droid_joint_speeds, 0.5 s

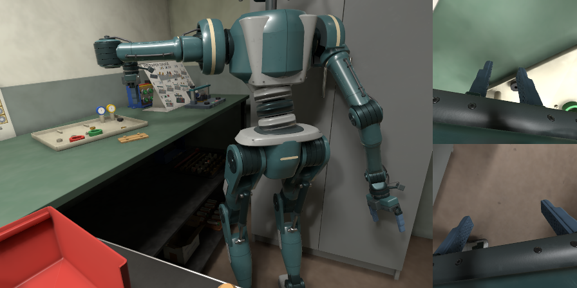R joints -42 7 26 56 10 -31 57, -156 -444 494, -27 -21 -94, -96 -5 29, 110. L joints 94 95 -93 102 90 -91 -87, 345 519 993, 0 0 -100, -100 8 0, 39. Torso joints 423. Base. Camera -870 368 1181, 93 -16 -34, -19 -98 -5

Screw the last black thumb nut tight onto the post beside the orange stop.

[0.01, 0.00, 0.01, -0.02, 0.00, 0.01, -0.01, 0.00, 0.10, 0.16, -0.20, -0.20, -0.03, 0.11, 0.36, 0.64, 0.002, 0.000, 0.000, 0.000]
